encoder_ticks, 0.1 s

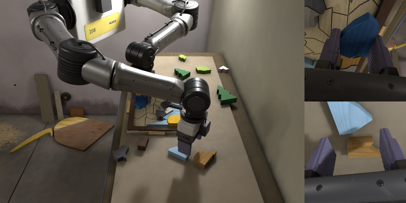R joints 91 27 -106 59 -81 78 26, 677 -246 73, 0 -1 -100, -8 100 -1, 67. L joints 87 -8 -95 82 88 -85 39, 433 -173 88, 0 0 -100, -79 -62 0, 43. Torso joints 414. Base. Camera 915 -759 653, -47 64 -61, 80 60 0
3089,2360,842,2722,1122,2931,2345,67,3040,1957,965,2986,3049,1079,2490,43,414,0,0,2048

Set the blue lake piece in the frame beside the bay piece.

3089,2360,842,2722,1122,2931,2345,67,3026,1944,958,2972,3036,1092,2463,37,414,0,0,2048
